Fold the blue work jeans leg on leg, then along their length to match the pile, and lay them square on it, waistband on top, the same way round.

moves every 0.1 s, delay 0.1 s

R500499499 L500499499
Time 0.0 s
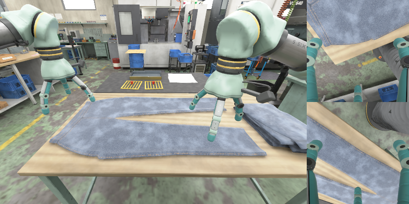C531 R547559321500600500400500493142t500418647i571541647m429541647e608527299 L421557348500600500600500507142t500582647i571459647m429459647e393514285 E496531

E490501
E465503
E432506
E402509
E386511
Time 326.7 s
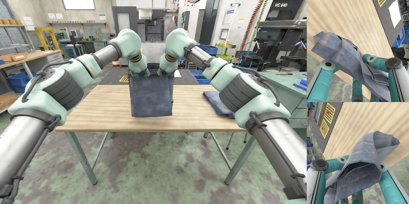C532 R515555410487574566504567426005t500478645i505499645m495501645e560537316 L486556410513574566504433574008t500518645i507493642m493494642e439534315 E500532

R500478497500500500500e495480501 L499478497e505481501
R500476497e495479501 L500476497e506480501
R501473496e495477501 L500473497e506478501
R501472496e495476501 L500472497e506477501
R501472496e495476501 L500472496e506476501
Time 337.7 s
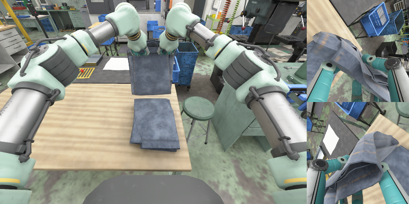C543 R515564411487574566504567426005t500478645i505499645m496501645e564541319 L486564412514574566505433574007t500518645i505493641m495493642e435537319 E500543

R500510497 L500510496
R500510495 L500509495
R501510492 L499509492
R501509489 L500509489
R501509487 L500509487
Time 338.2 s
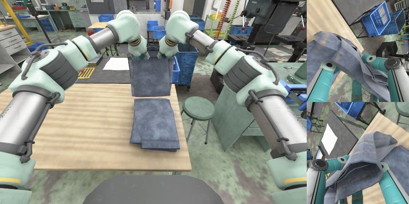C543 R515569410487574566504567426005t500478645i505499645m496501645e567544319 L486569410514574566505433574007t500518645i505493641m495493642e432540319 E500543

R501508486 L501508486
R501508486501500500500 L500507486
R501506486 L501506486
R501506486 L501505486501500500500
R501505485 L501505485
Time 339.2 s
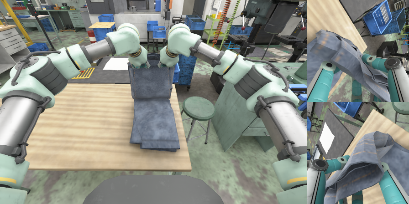C543 R516576400487573567504568427005t500478645i505499645m496501645e577549317 L487575401514573567505432573007t500518645i505493641m495493642e424543318 E500543

R501505485501500500500 L501505485501500500500
R502505485 L501505485
R501505486 L501505486
R502505486501500501500 L501505486501500500500
R502506486 L501505486e496502499
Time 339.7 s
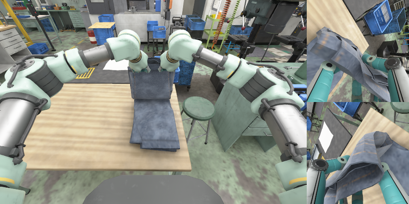C543 R516579395487572568504569427005t500478645i505499645m496501645e581552316 L487579395514572568505431572007t500518645i505493641m495493642e420545317 E500543

R502506486502500500500 L501506486
R501506486 L501506486501500500500
R502506486 L501506485
R501506486 L501506486501501500500
R501506486501500500500 L501506486501500500500
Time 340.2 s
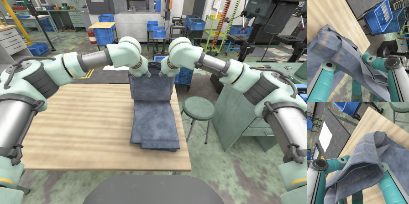C543 R517582390487571569504570428005t500478645i505499645m496501645e584554315 L488582390514571569505430572007t500518645i505493641m495493642e418545316 E500543

R501506486 L501506486502500500500
R502506486 L501506486
R502506486501500500500 L501506486
R501506486502500501500 L501506487501500500500
R501506487 L501507487501500500500
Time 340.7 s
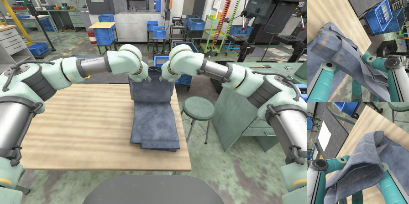C543 R517586385487570570504571430005t500478645i505499645m495501645e587556314 L488585386514570570505429570007t500518645i505493641m495493642e416547316 E500543

R501507487 L501507487502500500500
R501507487502500500500 L501507487
R501507487 L501507486
R501506487 L501507487501500500500
R501507487501500500500 L501507487502500500500
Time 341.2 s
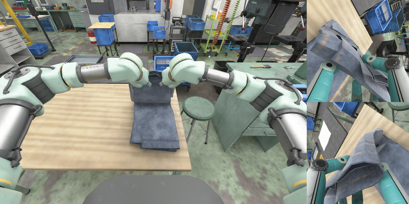C543 R518589381487569571504572431005t500478645i505499645m496501645e590559313 L488589381514569571505428569007t500518645i505493641m495493642e414550315 E500543

R501507487502500500500 L501508487
R501507487 L501508487
R501506488 L501507488501500500500
R501506489501500500500 L501506489
R501505490 L500505490501500500500
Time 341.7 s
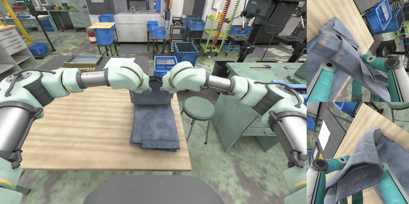C543 R518593376487568573504573432005t500478645i505499645m496501645e592562312 L489593377514568572504427568007t500518645i505493641m495493642e413552315 E500543

R501504491501500500500 L500504491
R500503492 L500503493501500500500
R500502494501500500500 L500502494
R500501495 L500501495
hold
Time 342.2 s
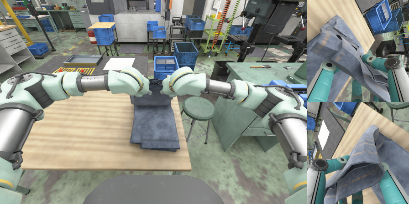C543 R518595374487567573504574433005t500478645i505499645m495501645e593563311 L489595375514567573505426567007t500518645i505493641m495493642e412554315 E500543

hold
hold
L500498498
hold
hold
L500498497
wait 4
L500497499
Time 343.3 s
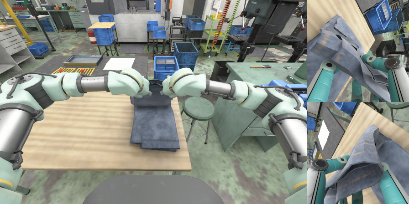C543 R518595374487567573504574433005t500478645i505499645m495501645e593563311 L489595374514567573505426567007t500518645i505493641m495493642e412554315 E500543

R500498500 L500497500 B498500500
R500498502 L500497502 B496500500
R500497503 L500497503 B495500500
R500497504 L500497504501500500500 B494499500
R500497506 L499498506 B493499500
R500498508 L500498508 B492500500
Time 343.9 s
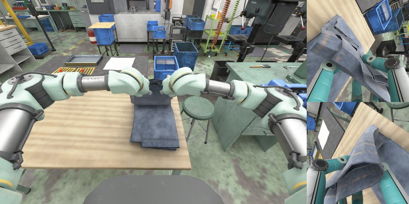C543 R518595376487567573504574433005t500478645i505499645m495501645e592563311 L489595376514567573504426567007t500518645i505493641m495493642e413554315 E500543

R499498509 L499498510 B491500500
R498498511 L498498511 B490499500
R498497512 L498498511 B488499500
R500497513 L499498513 B487499500
R500497514 L500497513 B487499500
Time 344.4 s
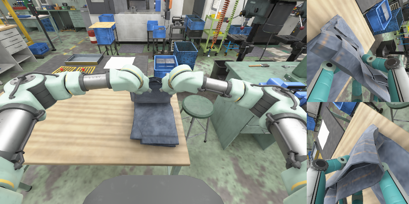C543 R518596380487567573504574433005t500478645i505499645m495501645e591564312 L488595380514567573505426567007t500518645i505493641m495493642e414554315 E500543

R499497515 L499497515 B486499500
R499498517 L499498517 B485499500
R498498517 L498498518 B484499500
R499497518 L498497518 B484499500
R499497518 L498497518 B484499500
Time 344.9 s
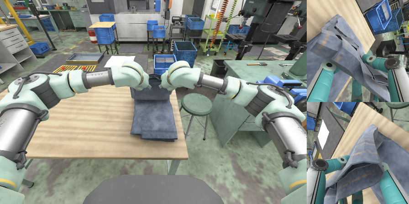C543 R517596388487567573504574433005t500478645i505499645m495501645e587564312 L488595388514567573505426567007t500518645i505493641m495493642e416555315 E500543

R499497519 L499497518 B483499500
R498498519 L499498519 B483499500
R498497519 L498498519 B483499500
R498497519 L498497519 B483499500
R498497520 L498498519 B483499500
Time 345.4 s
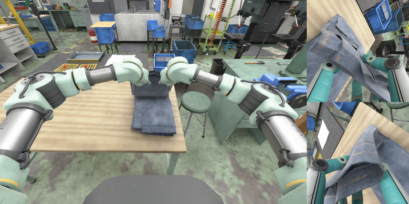C543 R517596397487567573504574433005t500478645i505499645m495501645e582563314 L487595397514567573505426567007t500518645i505493641m495493642e419555316 E500543

R499497519 L499497519 B483499500
R499497519 L499497519 B483499500
R499497518 L498497518 B484499500
R499497517 L498497517 B485499500
R499498517 L498498517 B485499500
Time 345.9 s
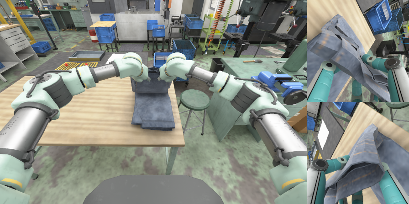C543 R516595406487567573504574433005t500478645i505499645m495501645e576563316 L487595406514567573505426567007t500518645i505493641m495493642e424556318 E500543

R499498516 L499498517 B485499500
R499498515 L499497515 B486499500
R499497513 L499497513 B488499500
R499498512 L499497512 B489499500
R499498512 L499498512 B489500500
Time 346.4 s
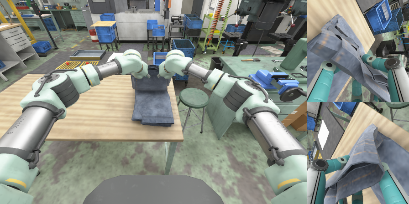C543 R516595413487567573504574433005t500478645i505499645m495501645e571562318 L486595414514567573505426567007t500518645i505493641m495493642e429556319 E500543

R499498511 L499498511 B490500500
R499497508 L498497508 B492499500
R499497506 L499497506 B493499500
R500498506 L500498505 B494500500
R500498504 L500498504 B495500500
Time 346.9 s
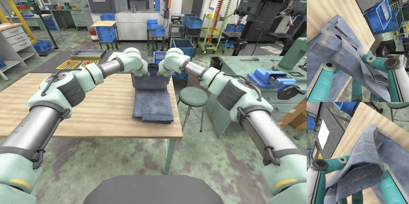C543 R515595418487567573504574433005t500478645i505499645m495501645e567561319 L486595418514567573505426567007t500518645i505493641m495493642e433556320 E500543

R500497502 L499497502 B497500500
R500497500 B498500500
R500497499501500500500 L500497499
hold
L500497498
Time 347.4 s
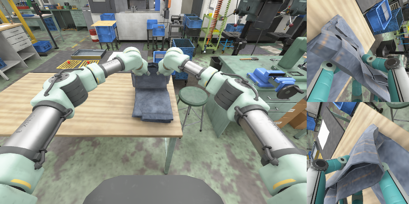C543 R515595420487567573504574433005t500478645i505499645m495501645e565561319 L486595420514567573505426567007t500518645i505493641m495493642e434556320 E500543

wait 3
L500498497
hold
hold
R500498497
R500498496 L500498496
R500499495 L500499495
R501500494501500500500 L500500494501500500500
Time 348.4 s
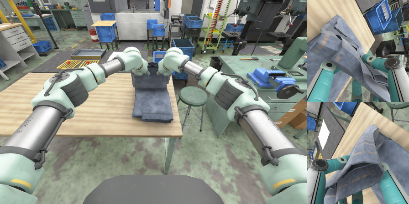C543 R515596420487567574504574433005t500478645i505499645m495501645e565561319 L486595420514567573505426567007t500518645i505493641m495493642e434556320 E500543

R501502493 L500502493
R501503492502500500500 L501503492
R501504491 L501505491502500500500
R501505490502500500500 L501506490
R501506489502500500500 L501507489502500500500
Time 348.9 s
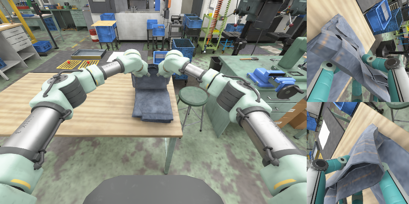C543 R515598418487565575504575434005t500478645i505499645m495501645e568563318 L486597418514566574505425566007t500518645i505493641m495493642e432558319 E500543

R501507488502500500500 L501507488502500500500
R502509487502500500500 L501509487503500500500
R502510486503500501500 L502510486
R502510486503500501500 L501511486503500500500
R502510486503500500500 L502511486
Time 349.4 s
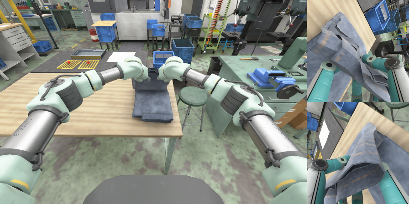C543 R516601414487564576504577436005t500478645i505499645m495501645e572567317 L487601414514563576504423563007t500518645i505493641m495494642e429561319 E500543

R502510486503500500500 L502511485503500500500
R502510485503500500500 L502511485503500500500
R502510485503500500500 L501511485503500500500
R501511485503500500500 L501511486503500500500
R501511486503500500500 L501512486503500500500
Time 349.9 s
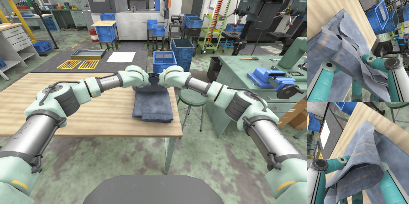C543 R516607409487560579504579439005t500478645i505499645m495501645e577572315 L487606409513560579504420560006t500518645i504493641m495494642e425565317 E500543

R502511486503500500500 L501512486503500500500
R501511486503500500500 L501511487503500500500
R502511486503500500500 L501512486503500500500t500476487
R502512487504500500500 L502511486504501500500
R502511487504500500500 L502512486504500500500m520515484
